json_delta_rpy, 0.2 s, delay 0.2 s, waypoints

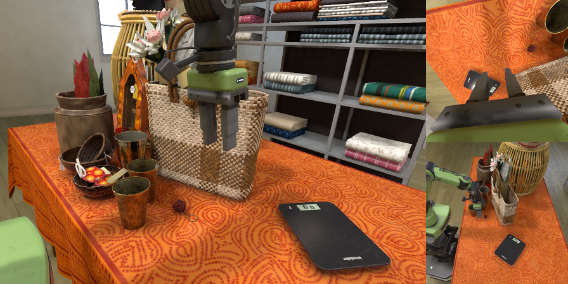R 420 70 255, 11 -4 -99, -26 96 -7, 36. Camera 180 -266 405, 52 78 -35, 84 -54 6

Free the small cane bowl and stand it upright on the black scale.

{"arm": {"position": {"x": -71.6, "y": 130.4, "z": -1.3}, "rotation": {"roll": -6.3, "pitch": -8.8, "yaw": 23.8}}}
